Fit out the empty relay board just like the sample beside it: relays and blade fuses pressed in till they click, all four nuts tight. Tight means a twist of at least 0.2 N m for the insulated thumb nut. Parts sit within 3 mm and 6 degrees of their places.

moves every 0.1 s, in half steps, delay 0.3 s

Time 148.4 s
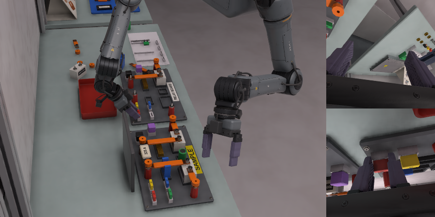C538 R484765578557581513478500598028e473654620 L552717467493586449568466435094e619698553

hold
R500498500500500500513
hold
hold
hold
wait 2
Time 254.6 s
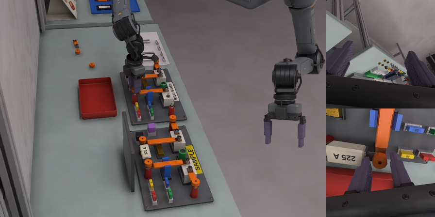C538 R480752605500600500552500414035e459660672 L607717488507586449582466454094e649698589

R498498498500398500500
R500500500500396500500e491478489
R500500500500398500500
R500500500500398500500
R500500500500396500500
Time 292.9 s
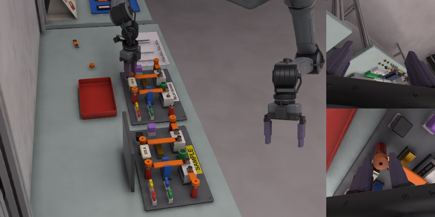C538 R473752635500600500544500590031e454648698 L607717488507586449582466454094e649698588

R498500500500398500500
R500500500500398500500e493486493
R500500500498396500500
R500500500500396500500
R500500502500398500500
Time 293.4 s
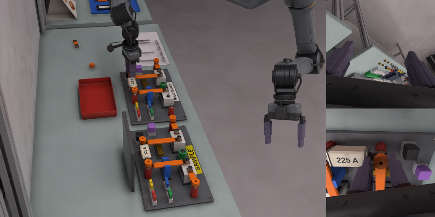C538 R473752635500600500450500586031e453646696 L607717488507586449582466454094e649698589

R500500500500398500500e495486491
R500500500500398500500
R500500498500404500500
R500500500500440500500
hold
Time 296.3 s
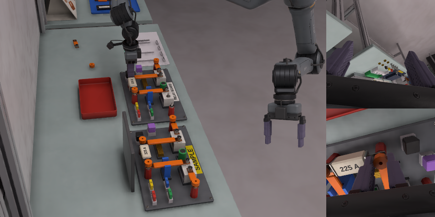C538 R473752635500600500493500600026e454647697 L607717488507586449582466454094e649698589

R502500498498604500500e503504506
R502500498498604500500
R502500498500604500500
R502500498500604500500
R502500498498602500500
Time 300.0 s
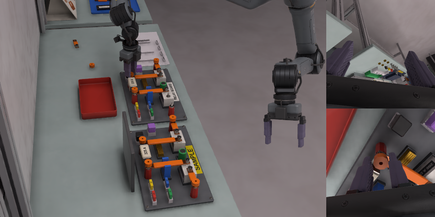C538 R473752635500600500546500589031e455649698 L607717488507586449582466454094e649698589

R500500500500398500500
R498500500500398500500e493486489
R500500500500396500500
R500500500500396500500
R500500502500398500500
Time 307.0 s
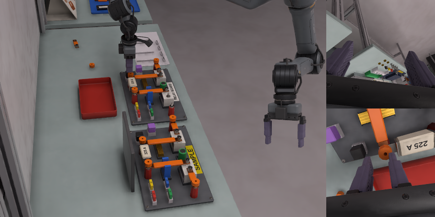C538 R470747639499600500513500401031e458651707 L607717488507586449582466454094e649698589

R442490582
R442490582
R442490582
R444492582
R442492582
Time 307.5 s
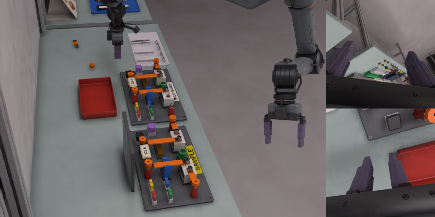C538 R455743661500600500513500401031e462637725 L607717488507586449582466454094e649698589

R442492582
R444494580
R451496571
R459496558
R478498531
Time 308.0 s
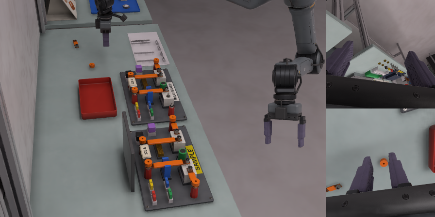C538 R439741684500600500513500401031e467626735 L607717488507586449582466454094e649698589

R493500509
hold
R500500500
B501499500
B502491500
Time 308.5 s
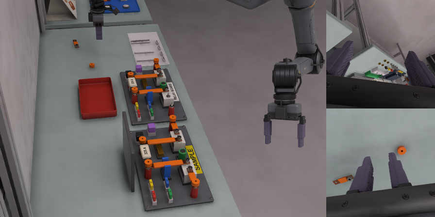C538 R430740696500600500513500401031e469622737 L607717488507586449582466454094e649698589

B505476500
B509462500
B511455500
B510456500
B508465501
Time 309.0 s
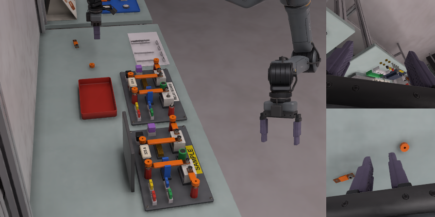C538 R425741699500600500513500401031e465622740 L602717492507586449582466454094e645698591

B504480501
hold
hold
hold
hold
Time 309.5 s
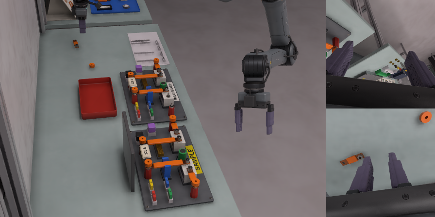C538 R408740710500600500513500401031e448622751 L585717502507586449582466454094e628698602

hold
hold
hold
hold
R492508513500480500506
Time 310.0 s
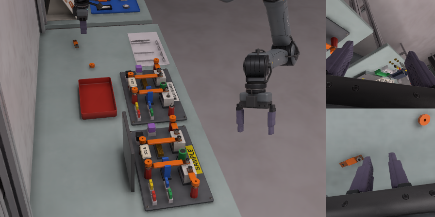C538 R409740709500600500513500401031e448622751 L586717502507586449582466454094e628698602

R483516524500458500500
R479524529500446500500
R478528531500440500500
R480532531500436500500
R480534531500436500500
R480536531500438500500
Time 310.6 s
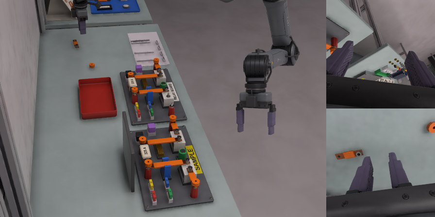C538 R406743714500600500539500408036e448624750 L586717502507586449582466454094e628698602

R481536529500438500500
R481534529500436502500
R479534529500436502500
R479536529500436500500
R479536529500436500500
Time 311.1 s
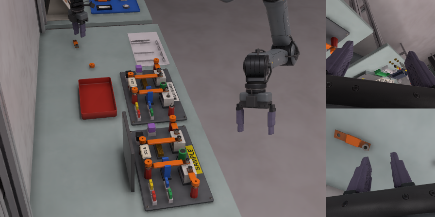C538 R401753722501600499584499446037e446630747 L586717502507586449582466454094e628698602

R478532531500438502500
R478528531500440502500
R479520529500448500500
R483512522500458500500
R490506515500476502500
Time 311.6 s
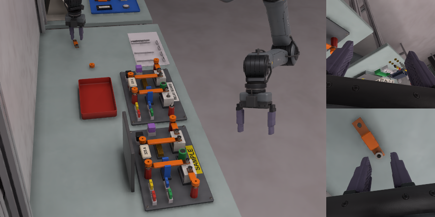C538 R395762730500600499600500504037e444638743 L586717502507586449582466454094e628698602

hold
hold
hold
R502520500502500500500
R502538502
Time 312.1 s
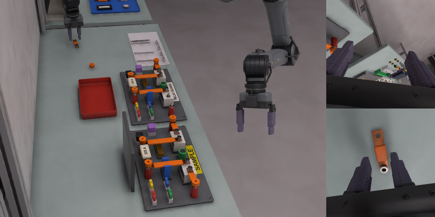C538 R391766735500600499594500534037e444641740 L586717502507586449582466454094e628698602

R504540498
R502528500
R500514502
hold
hold
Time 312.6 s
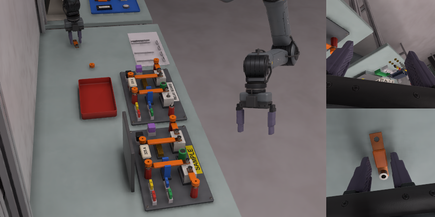C538 R392773735500600500594500534037e443648736 L586717502507586449582466454094e628698602

hold
R498500500500500500464
hold
R500500498
hold
hold
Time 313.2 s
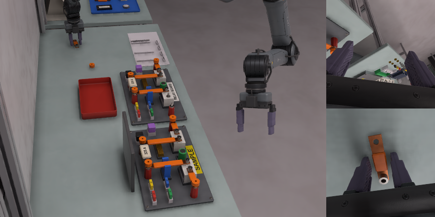C538 R392774735500600500594500534037e443648736 L586717502507586449582466454094e628698602

hold
R502484498
R505458493
R518444482500496500500
R539450459500488500500
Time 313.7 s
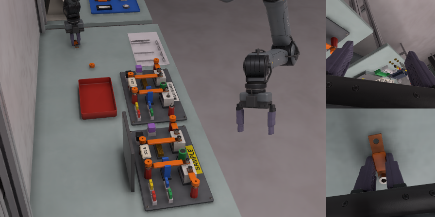C538 R392773735500600500594500534022e443648736 L586717502507586449582466454094e628698602

R558460436500476500500
R569468425500462498500
R571474421500454498500
R572478418500450498500
R575480420500448498500
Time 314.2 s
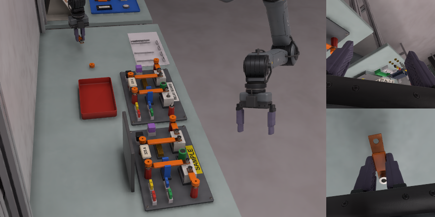C538 R404760722500600501586500551022e445633746 L586717502507586449582466454094e628698602

R574482418500448500500
R575482420500448500500
R574482418500448498500
R574484418500448498500e485514478
R574486418500448498500e482520472
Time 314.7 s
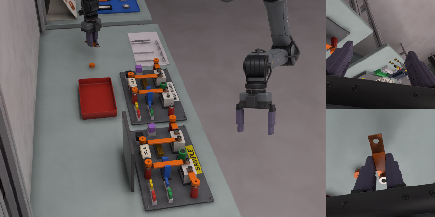C538 R422755702499600501556500583022e446631747 L586717502507586449582466454094e628698602

R572486418500446500500
R575488420500448500500
R574486418500448498500
R574486418500448498500
R574488416500448500500
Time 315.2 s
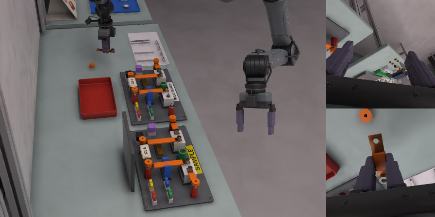C538 R444750677500600501504500600022e441638738 L586717502507586449582466454094e628698602

R574490418500448500500
R574490418500448500500
R576490418500448500500e486542393
R576490418500448498500e486524375
R574490418500448500500e486504361
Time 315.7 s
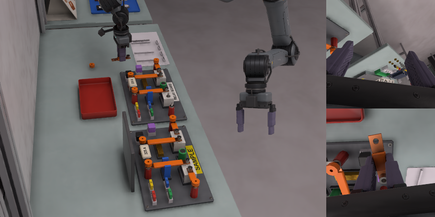C538 R463747657500600500459500591022e437649723 L586717502507586449582466454094e629698602

R574492418500448500500e493490352
R574494418500446500500e505478346
R574496418500448498500e519464344
R574496418500448498500e532460351
R574498418500448500500e548476369
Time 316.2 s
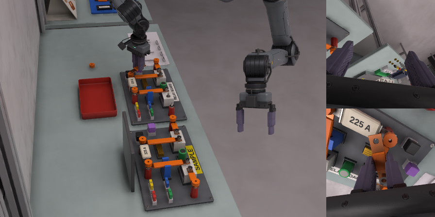C538 R484745634500600500420500560022e434655688 L586717502507586449582466454094e629698602

R577502420500448500500e561496390
R577506420500448500500
R573512420500448500500
R565518427498452498500
R552524445498462498500
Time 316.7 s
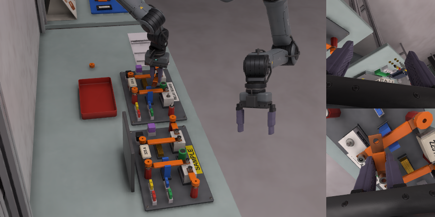C538 R504745611500600500401500514022e445648650 L586717502507586449582466454094e629698602

R532520466500476500500
R514512484500488500500
R505504493
hold
hold
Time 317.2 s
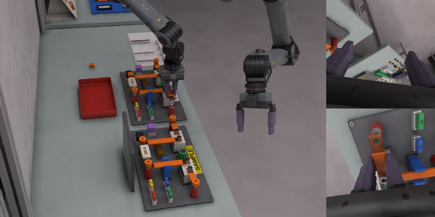C538 R518750596500600500402500478022e462650632 L586717502507586449582466454094e629698602

R500500500500498500500
hold
hold
R498510498
R494520499
R496520499
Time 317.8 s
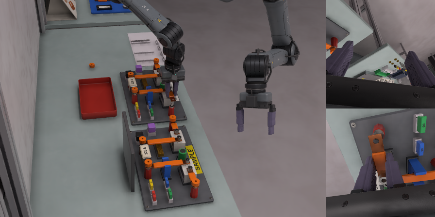C538 R518750596500600500403500477022e462650632 L586717502507586449582466454094e628698602

R498518500
R500516500
R502516500
R500522500
R500524500
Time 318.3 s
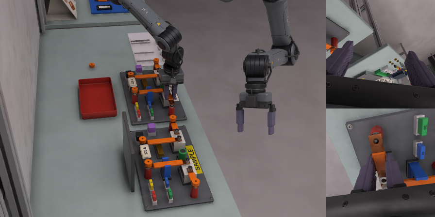C538 R517755596500600500403500477022e463653632 L586717502507586449582466454094e628698602

R500516500
hold
hold
R500508500498500500513
R500502500
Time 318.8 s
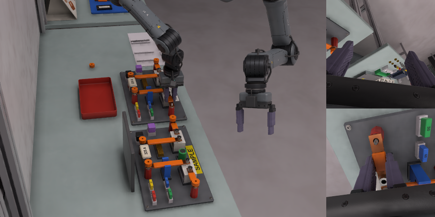C538 R518757596500600501403500477022e464654632 L586717502507586449582466454094e628698602

R500500500
hold
hold
hold
hold
R498472502
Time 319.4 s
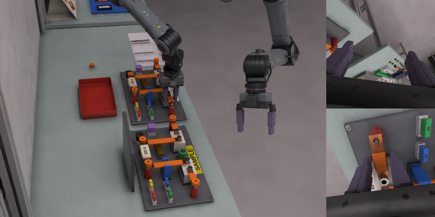C538 R518757596500600500403500477035e464654633 L586717502507586449582466454094e628698602

R497450510
R494458531
R490480550
R493494537
hold
R500500500
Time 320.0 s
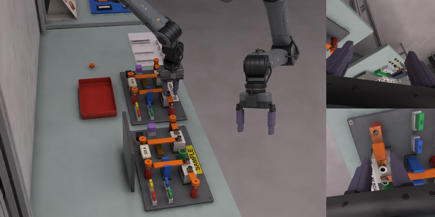C538 R517749599500600500403500477035e460650634 L586717502507586449582466454094e628698602

hold
R500500502500500500466
hold
hold
hold
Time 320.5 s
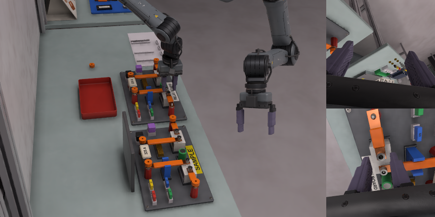C538 R516749604500600500403500477035e457650636 L586717502507586449582466454094e628698602

hold
hold
hold
hold
hold
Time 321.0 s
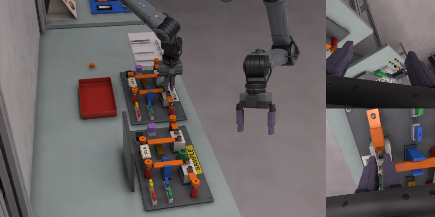C538 R516749604500600500403500477000e457650636 L586717502507586449582466454094e628698602

hold
R500506500
R500512500
R500514500
R500514500
R500514500
R500514498
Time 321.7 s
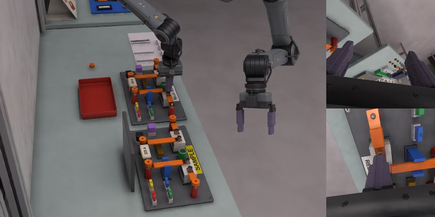C538 R516750604500600500403500477000e457651636 L586717502507586449582466454094e628698602

R500514498
R500512500
R500508502
hold
hold
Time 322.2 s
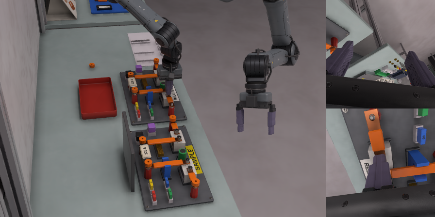C538 R516754603500600500403500477000e458653637 L586717502507586449582466454094e628698602

R500488502500500500540
R500474502
R500476498
hold
hold
R500500502
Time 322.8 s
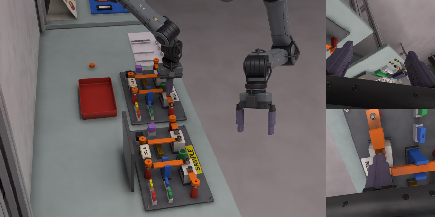C538 R516750604500600500403500477011e457651636 L586717502507586449582466454094e628698602

hold
hold
hold
R495468505
R483440512e475442495
R461444527500498500500e461428507
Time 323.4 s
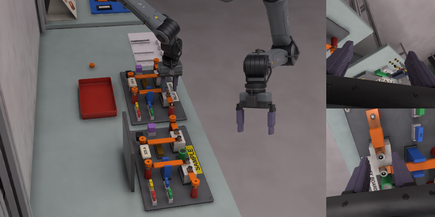C538 R516750604500600500403500477040e457651636 L586717502507586449582466454094e628698602

R443462543
R429482559502498500500
R421500564502496500500
R419510565e439496592
R420516567500498500500e446502602
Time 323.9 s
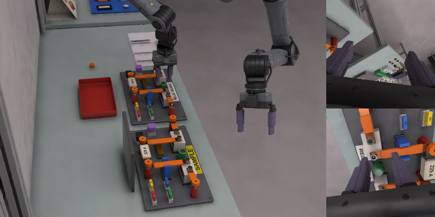C538 R508739609500600499403500476040e449639640 L586717502507586449582466454094e628698602

R420520567500498500500
R419522565500496500500
R419524565
R419524565500498500500
R419526565500498500500
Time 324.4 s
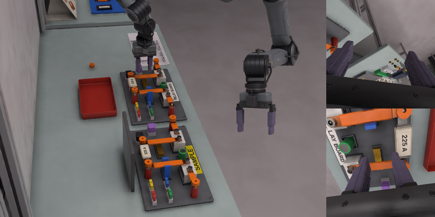C538 R484742629500600500404500473040e431636671 L586717502507586449582466454094e628698602

R421526564500496500500
R421528564
R421528562500498500500e506502594
R421528564500498500500e512506593
R420530567500498500500
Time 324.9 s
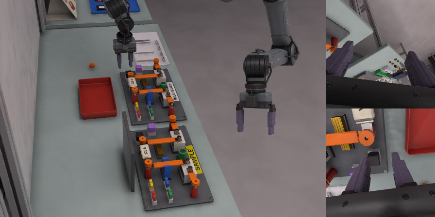C538 R462749647500600500405500470040e428634699 L586717502507586449582466454094e628698602

R419530563500496502500
R421530562
R421530562500498500500e516506550
R423528562500498500500e515508540
R433526557500498500500e509502523
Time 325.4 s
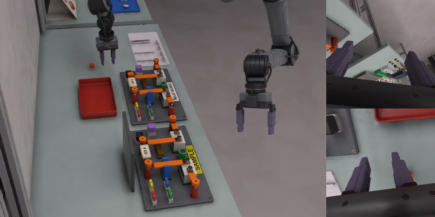C538 R442756663500600500405500468040e430634715 L586717502507586449582466454094e628698602

R445522541
R469512524
R491504507
R500500500
hold
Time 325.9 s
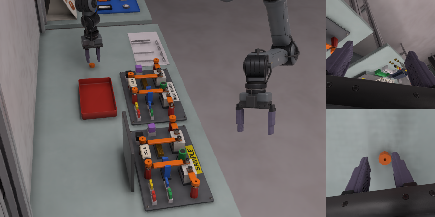C538 R423764679500600500406501466040e433635724 L586717502507586449582466454094e628698602

hold
R500500500
R500500500500498500500
R502500500
hold
hold
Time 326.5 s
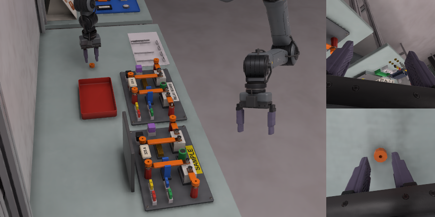C538 R422764680500600500406500466040e434636724 L586717502507586449582466454094e628698602

hold
R500520500
R500538500500498500500
R500538500
R500528500
R500516500
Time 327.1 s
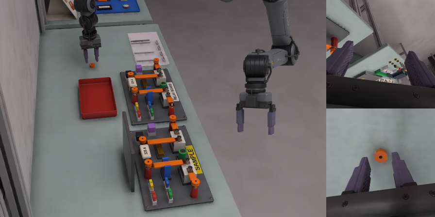C538 R422766680500600500406500466040e433636723 L586717502507586449582466454094e628698602

hold
hold
hold
hold
R500500500498500500460
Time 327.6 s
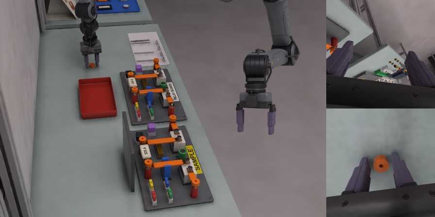C538 R422772680500600500406500465040e433640719 L586717502507586449582466454094e628698602

hold
hold
hold
hold
hold
R500494500
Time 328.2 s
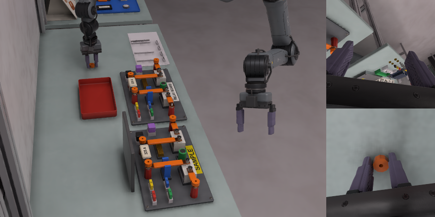C538 R422772680500600499406500465027e433640720 L586717502507586449582466454094e628698602

R500466500
R501434496500496500500
R512416486502490500500
R527416474502484500500
R545430458500478500500
R559446444500472500500e490482481
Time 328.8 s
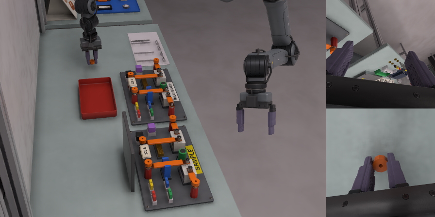C538 R422762679500600499407500463026e434634726 L586717502507586449582466454094e628698602

R568464435502470500500e483496460
R572476430502470500500e479502446
R576486432500470498500
R574488430500468500500
R576492430500468500500
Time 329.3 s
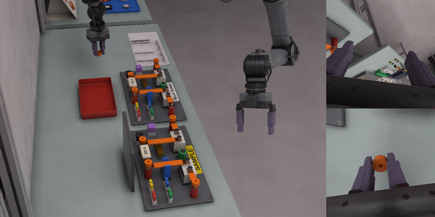C538 R435747667499600500417499444026e433630724 L586717502507586449582466454094e628698602

R576494428500470498500
R576498430500470498500
R574498430500470500500
R576500430500470500500e507514392
R576500430500470500500
